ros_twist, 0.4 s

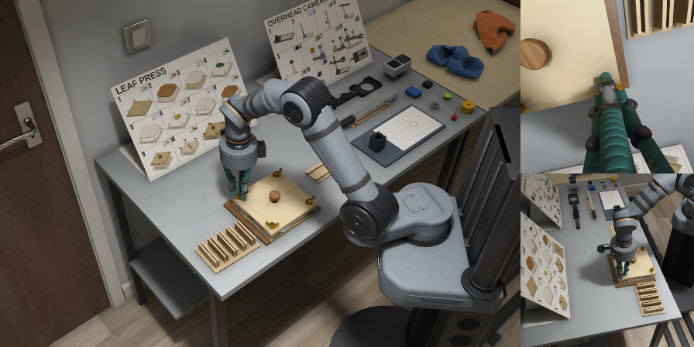R 524 -150 858, 0 0 -100, 26 97 0, 17. Base. Camera 376 953 2057, 6 -70 -71, -100 -9 1

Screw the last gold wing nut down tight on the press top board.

twist: {linear: {x: 0.000, y: 0.001, z: 0.000}, angular: {x: -0.01, y: 0.00, z: -0.03}}
gripper: {position: 0.031}
cmd_vel: {linear: {x: 0.000, y: 0.000}, angular: {z: 0.000}}
